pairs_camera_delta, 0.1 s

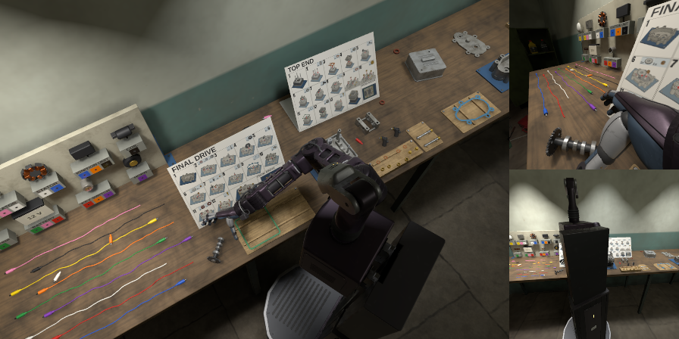R -129 232 1389, -26 91 31, -91 -34 24, 81, tips 12 -27 94, 18 108 91, 4 106 94, -12 93 97, -24 80 87. Base. Camera 1407, -5 -48 -88

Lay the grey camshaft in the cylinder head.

thumb thumb_x=+1 thumb_y=-4 thumb_z=-5 index index_x=+0 index_y=+2 index_z=-1 middle middle_x=+0 middle_y=+4 middle_z=-3 ring ring_x=+2 ring_y=+17 ring_z=-8 little little_x=-3 little_y=+24 little_z=-17 | base forward=+0 left=+0 turn_left=+0.0
